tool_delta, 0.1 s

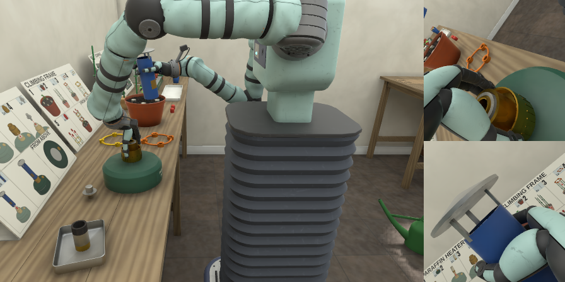R -236 181 1019, -46 4 -88, -89 0 47, 19, tips 13 22 103, 19 62 106, 1 45 104. L -238 390 836, 0 100 0, -19 0 -98, 53, tips 14 -5 105, 18 -70 105, 3 -70 106. Base. Camera 495, 1 39 92, 100 -2 0

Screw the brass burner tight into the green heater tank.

R500500500500500500485t501520495i500497500m503490497 L499501500500500553485t498479498i499514499m500508499 B500500500
